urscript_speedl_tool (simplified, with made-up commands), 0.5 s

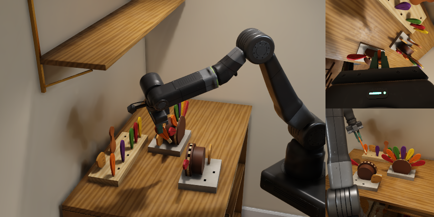R -25 795 1451, 8 93 35, -35 -30 89, 7. Base. Camera 1046, -1 44 90, 100 2 0

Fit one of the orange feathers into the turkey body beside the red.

speedl(in_tool([-0.052, -0.105, -0.020, -0.01, 0.01, -1.11]), a=5)
rq_move(255)
set_base([0.000, 0.000, 0.000])
